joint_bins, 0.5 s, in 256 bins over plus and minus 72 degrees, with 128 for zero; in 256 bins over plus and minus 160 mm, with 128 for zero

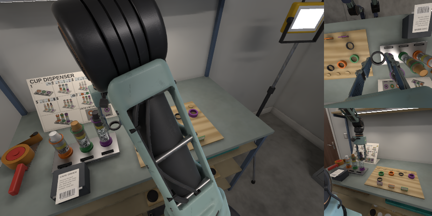R joints -34 25 -24 97 11 61 -3, 505 126 214, 0 -1 -100, -16 99 -1, 49. Torso joints 396. Base. Camera -1 105 691, 71 -27 -65, -36 -93 0

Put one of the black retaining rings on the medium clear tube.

114 139 131 101 129 144 149 72 128 128 128 128
